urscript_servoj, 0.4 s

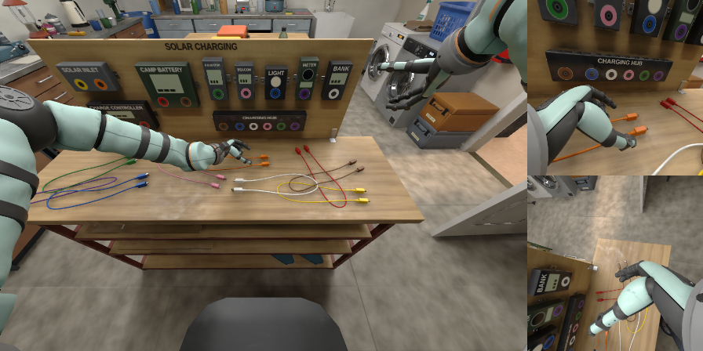R joints 69 69 -18 110 120 -129 -146, 543 -273 329, 71 54 -46, 0 -64 -77, 81, tips 13 -10 103, 18 89 104, 3 90 105. L joints 104 48 -124 95 -22 -24 -145, 602 55 68, 9 -78 -62, -99 -12 0, 39, tips 13 -3 105, 13 -74 106, 5 -37 62. Torso joints 239. Base. Head 0 42. Camera 145 0 499, 64 0 -77, 0 -100 0
servoj([1.1961, 1.2113, -0.3178, 1.9163, 2.0987, -2.2511, -2.5543]) # right
rq_move(0) # right
set_thumb([0.013, -0.010, 0.103]) # right
set_index([0.018, 0.089, 0.104]) # right
set_middle([0.003, 0.090, 0.105]) # right
servoj([1.8180, 0.8403, -2.1578, 1.6564, -0.3897, -0.4212, -2.5339]) # left
rq_move(131) # left
set_thumb([0.013, -0.003, 0.105]) # left
set_index([0.013, -0.074, 0.106]) # left
set_middle([0.005, -0.037, 0.062]) # left
set_torso([0.239])
set_base([0.000, 0.000, 0.0000])
set_head([0.0006, 0.7410])

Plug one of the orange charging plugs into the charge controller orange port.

servoj([1.8062, 0.8351, -2.1546, 1.6496, -0.3942, -0.4276, -2.5323]) # left
rq_move(207) # left
set_thumb([0.013, -0.020, 0.105]) # left
set_index([0.013, -0.057, 0.106]) # left
set_middle([0.006, -0.036, 0.062]) # left
